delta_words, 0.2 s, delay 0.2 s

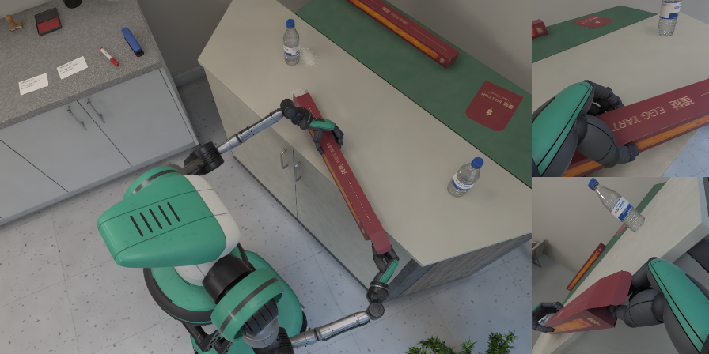R 247 1396 401, -36 0 93, 93 1 36, 0, tips 15 39 125, 17 52 125, 6 44 74, -10 40 66, -21 39 60. L 115 1368 749, 21 84 -49, -94 4 -33, 50, tips 16 -12 124, 21 -77 125, 5 -76 125, -12 -75 122, -27 -88 109. Base. Camera 1413, -8 90 42, 100 9 0

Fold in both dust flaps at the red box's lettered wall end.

R right 1 down 1 away 1 tipaway 0 open 1t504534482i507467481m500500497r500500497l500500498 L left 1 down 9 tipaway 0 close 15t494481497i500510499m500506499r500502500l500499500 B500500500
